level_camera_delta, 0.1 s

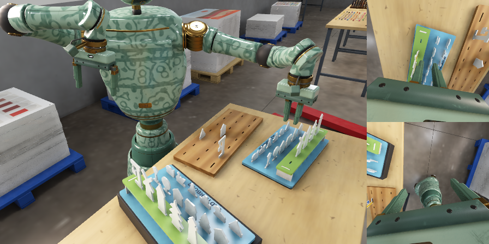R -286 315 747, -16 99 -3, -96 -15 25, 110. L 339 428 714, 1 100 -1, -75 1 67, 22. Base. Camera 627, -2 52 86, 100 3 0

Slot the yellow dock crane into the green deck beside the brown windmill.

R500500500 L443501511501497501500 B500500500
